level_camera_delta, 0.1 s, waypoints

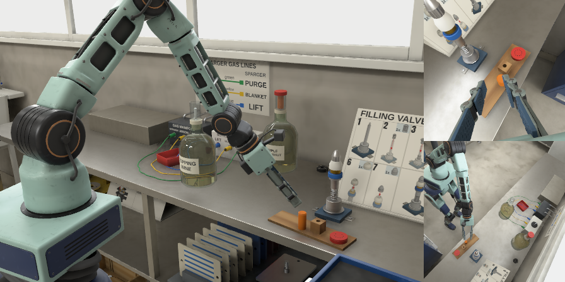R 194 523 1097, 60 80 3, 7 -1 -100, 38. Camera 1445, -1 31 95, 100 4 0

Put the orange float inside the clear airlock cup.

R512509486500504500500
